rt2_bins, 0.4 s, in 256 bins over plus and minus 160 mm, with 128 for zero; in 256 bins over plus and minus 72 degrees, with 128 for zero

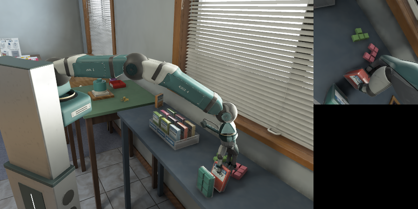R 158 -677 74, -49 13 -86, 71 -52 -48, 19, tips 15 31 123, 21 65 125, 4 65 125. Base. Camera -582 -727 643, 84 37 -39, 41 -91 2

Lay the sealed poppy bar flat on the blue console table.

0 137 144 141 131 127 121 244 128 128 128 128 128 128 128 128 128 128 128 128
